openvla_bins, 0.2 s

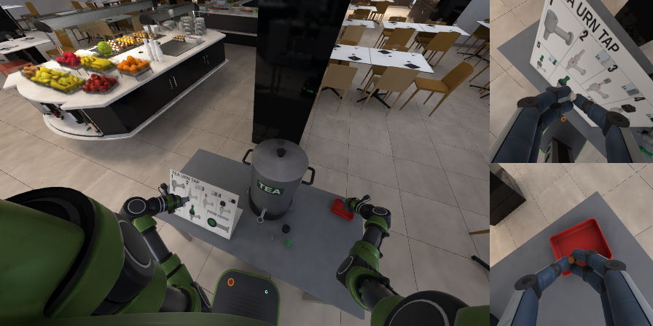R 590 249 944, 21 26 94, 63 70 -34, 0, tips 0 -9 145, 12 10 147, -12 4 145. L -298 186 764, 2 22 97, 94 -34 6, 0, tips 0 10 145, 12 -9 147, -12 -4 145. Base. Camera 991, 0 -63 -78

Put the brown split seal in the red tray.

137 128 132 127 131 131 0 128 128 128 128 128 128 128 128 128 128 128 128 128 128 128 0 128 128 128 128 128 128 128 128 128 128 128 128
